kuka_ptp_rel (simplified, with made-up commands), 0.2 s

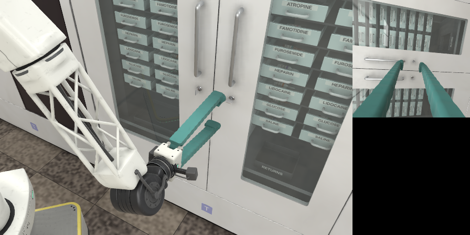R joints 31 27 129 -81 -77 -64, 875 -31 920, 70 70 -13, -12 -7 -99, 80. Torso joints 191. Camera 578 -750 1531, 18 75 -63, 97 -25 -2

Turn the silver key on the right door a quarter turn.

END
